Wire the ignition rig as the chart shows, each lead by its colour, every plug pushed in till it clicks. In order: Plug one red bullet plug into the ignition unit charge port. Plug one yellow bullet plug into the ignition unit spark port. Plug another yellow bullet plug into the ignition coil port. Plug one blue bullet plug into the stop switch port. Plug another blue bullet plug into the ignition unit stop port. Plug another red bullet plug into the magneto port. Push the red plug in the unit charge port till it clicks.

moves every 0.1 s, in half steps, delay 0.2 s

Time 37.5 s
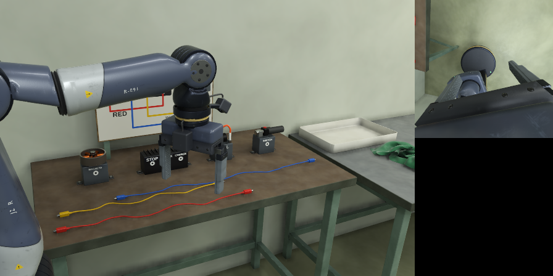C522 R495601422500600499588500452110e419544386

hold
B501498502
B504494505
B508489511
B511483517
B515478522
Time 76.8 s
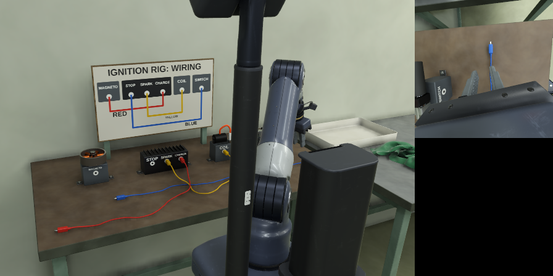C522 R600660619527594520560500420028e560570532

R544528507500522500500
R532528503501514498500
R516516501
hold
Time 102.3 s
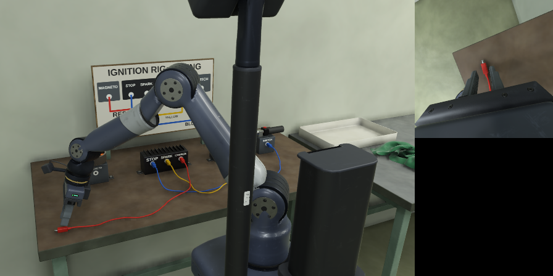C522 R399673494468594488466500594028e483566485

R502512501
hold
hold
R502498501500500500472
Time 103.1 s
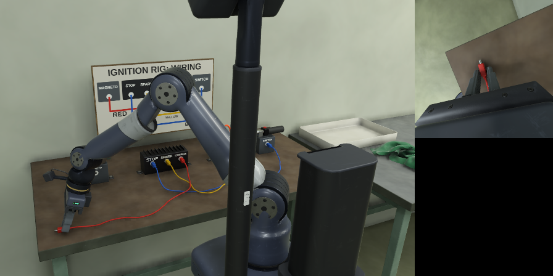C522 R399678495468594489467500594013e481568486

hold
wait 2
R503476505500502500500
R501452511500506500500
R499442516500518500500
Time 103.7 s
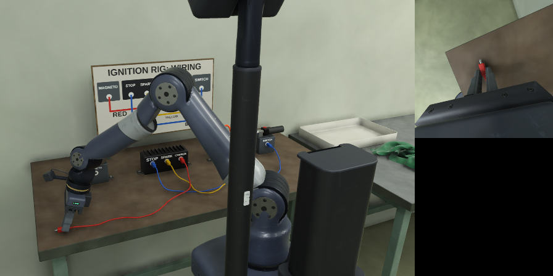C522 R399678495468594489467500594012e481568486

R499446518500530500500
R499450525500536500500
R500458529500538500500
R496468534500538500500
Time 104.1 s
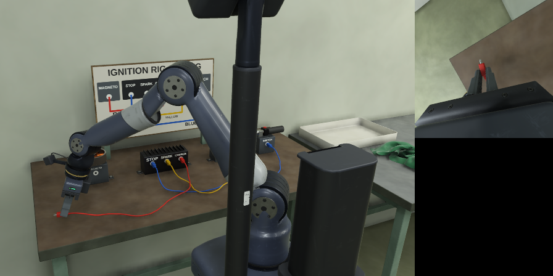C522 R398666499466594494483500599012e486564485

R494476540500538500500
R493484544500538500500
R493490546500538500500
R493496546500538500500
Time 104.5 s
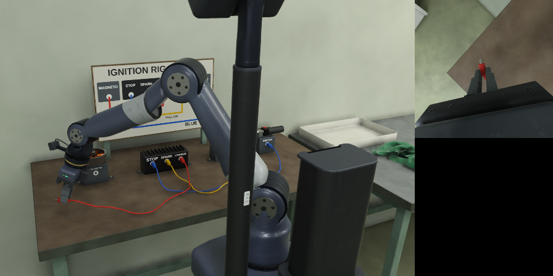C522 R397660507466594504512500599012e488562485

R495500546500538500500
R495500546499538502500
R492500548501538502500
R492500548502536501500
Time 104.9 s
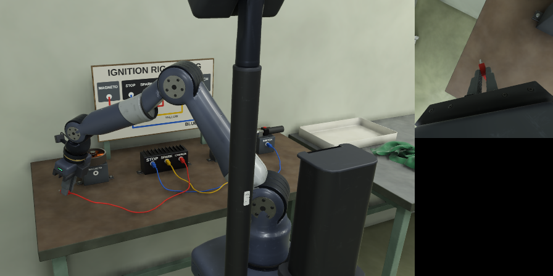C522 R395659517469594513541500591012e486564487

R492500548500536500500
R495502546500538500500
R495502544500538500500
R495502544500536500500
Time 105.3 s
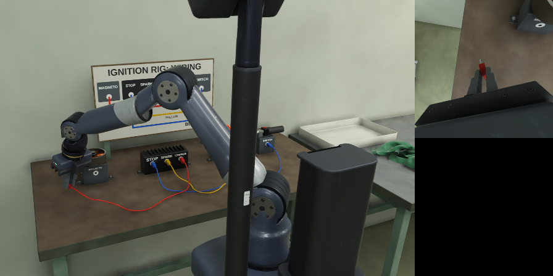C522 R393660528473594522564501577012e482568490

R497504545500534500500
R501506546500534500500
R504506543500532500500
R507508540502524501500
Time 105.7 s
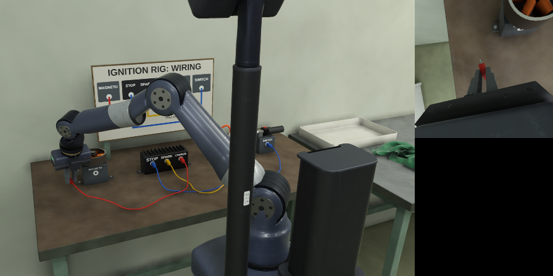C522 R392661538481594528583500556012e478573494

R508510536502514501500
R506506521500506500500
hold
hold
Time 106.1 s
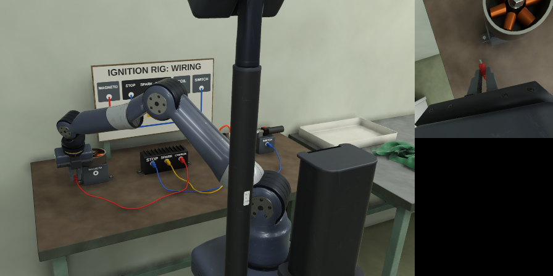C522 R393663546485594531591500542012e475578497

hold
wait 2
R522500511
R543504525
R553508532
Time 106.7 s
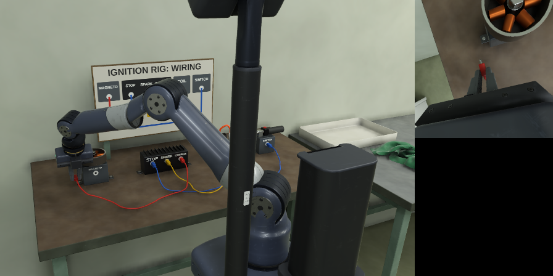C522 R393663546486594531591500542012e475578498

R554512535500502500500
R549514533
R538516532
R521512529
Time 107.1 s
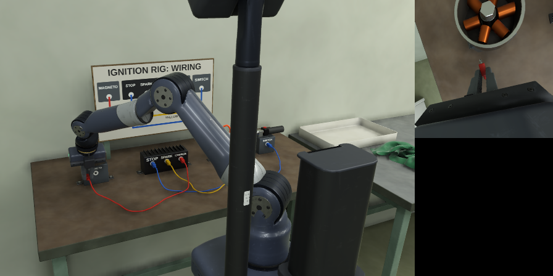C522 R403666553485594531591500542012e480574501

R505506526
R498500522
R495498517
R494498515
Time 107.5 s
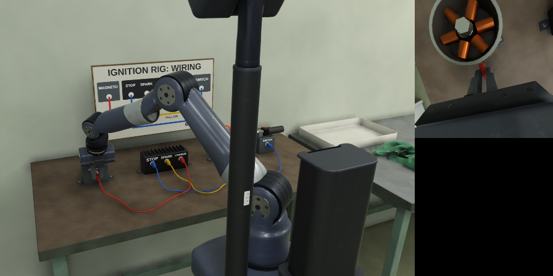C522 R407668559486594531591500542012e481574504

R494498519
R492498519
R492498519
hold
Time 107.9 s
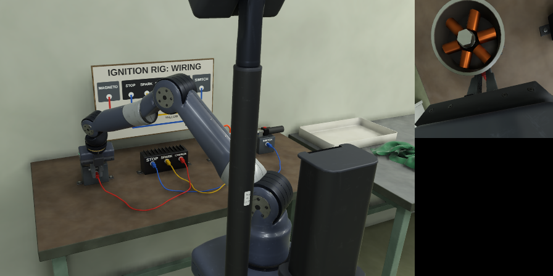C522 R406668562487594530591500541012e480577506

R497498512
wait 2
R499498504
R502498499
R503498497
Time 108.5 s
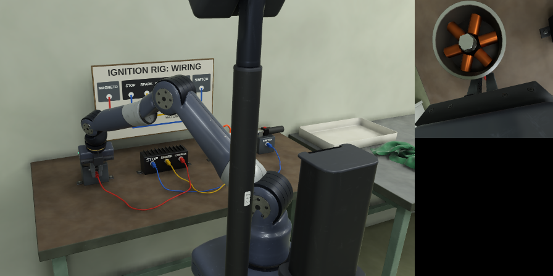C522 R406668563487595530591500541012e480577506

hold
hold
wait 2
R503496497
R502496494
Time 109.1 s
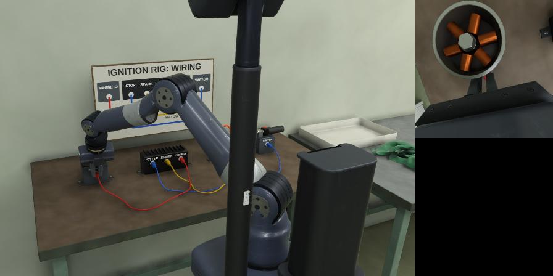C522 R406669563486594531591500541012e480576506

hold
hold
R504496495500498500516
hold
hold
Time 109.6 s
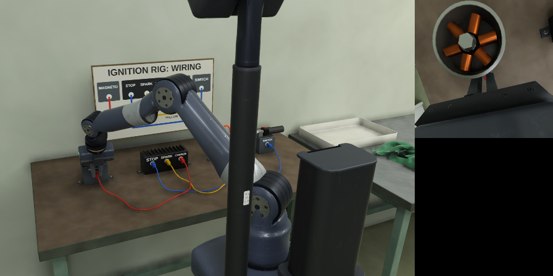C522 R406669563486594531591500541012e480576506

hold
hold
hold
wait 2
R501498502
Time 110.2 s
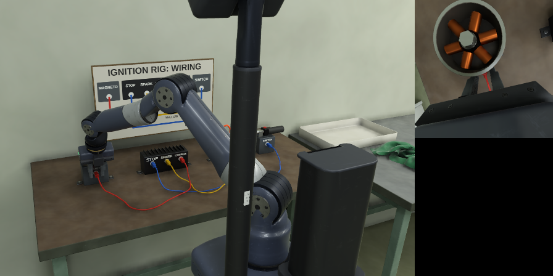C522 R406668562486594531591500542028e481576505

hold
hold
hold
R507484490
R513468479
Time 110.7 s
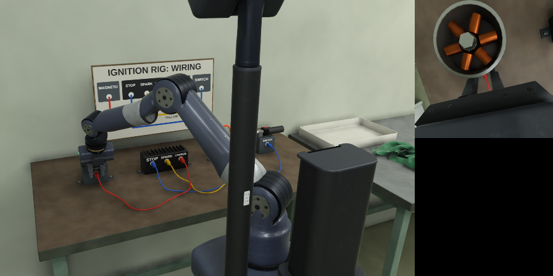C522 R406668562486594531591500542028e480576506

R517450465
R521438458
R522428452
R525426451
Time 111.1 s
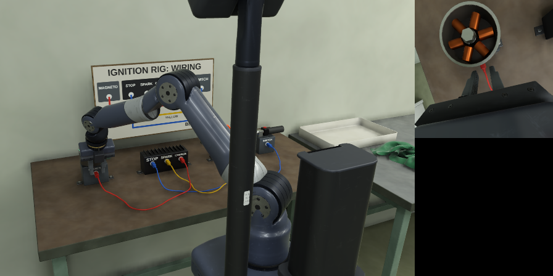C522 R408662558486594531591500542028e484571502

R522432452
R521436456
R517452470498502499500
R513466479
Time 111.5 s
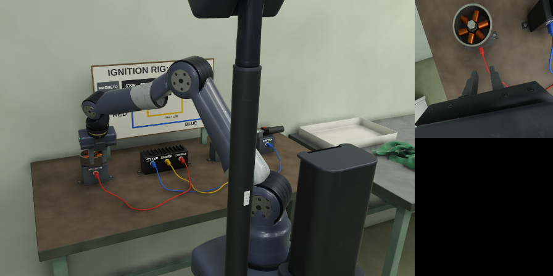C522 R412647548485594532591500542028e492562495

R507484490
hold
hold
hold
